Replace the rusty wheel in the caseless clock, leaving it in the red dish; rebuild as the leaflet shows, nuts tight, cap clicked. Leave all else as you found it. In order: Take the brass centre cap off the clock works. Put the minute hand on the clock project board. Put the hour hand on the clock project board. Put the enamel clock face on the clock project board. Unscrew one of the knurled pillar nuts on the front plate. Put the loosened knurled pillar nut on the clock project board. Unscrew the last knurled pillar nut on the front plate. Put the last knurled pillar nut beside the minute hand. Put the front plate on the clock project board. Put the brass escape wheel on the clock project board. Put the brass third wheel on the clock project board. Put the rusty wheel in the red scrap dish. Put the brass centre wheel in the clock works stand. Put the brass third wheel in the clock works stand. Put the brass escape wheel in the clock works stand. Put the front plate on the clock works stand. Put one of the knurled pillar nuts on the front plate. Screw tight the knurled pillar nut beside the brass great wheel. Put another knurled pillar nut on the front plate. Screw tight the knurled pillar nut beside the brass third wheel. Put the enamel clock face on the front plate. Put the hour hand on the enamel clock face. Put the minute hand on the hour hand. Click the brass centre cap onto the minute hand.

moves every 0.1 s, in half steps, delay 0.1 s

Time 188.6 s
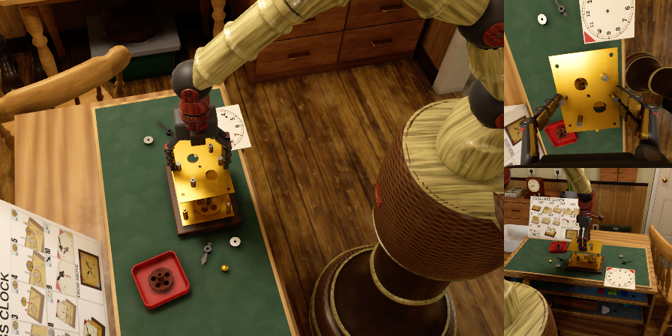C555 R471767433499600499599501516109e550625431

hold
hold
hold
hold
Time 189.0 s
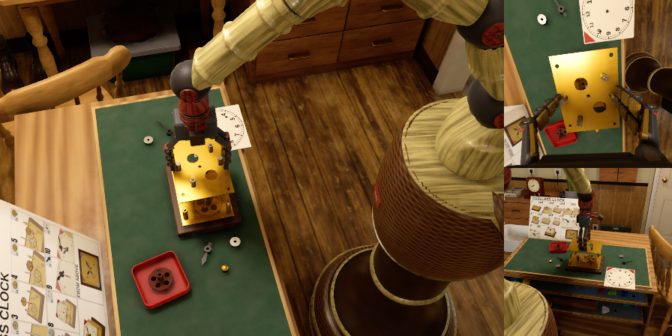C555 R471767433499600500599501516109e550625431

R504492502
R504490502
R503490498
hold
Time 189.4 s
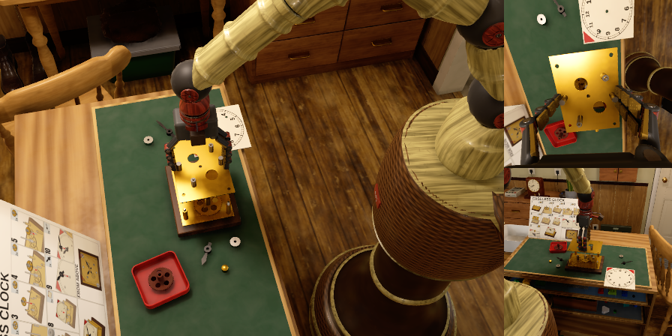C555 R472767433500600499599501516109e550625431

R501492497
hold
hold
hold
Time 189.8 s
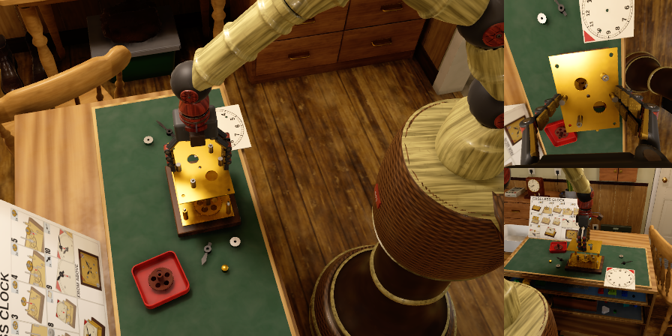C555 R471767433500600500599501516109e550625430

hold
R504496502
R504498502
R503502501
R501506502
R501494502
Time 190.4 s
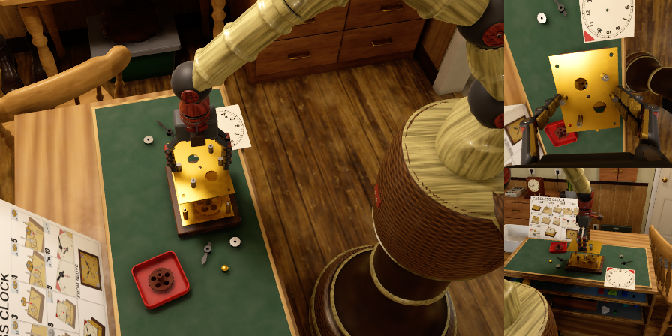C555 R471767433499600499599501516109e550625430

hold
hold
hold
hold
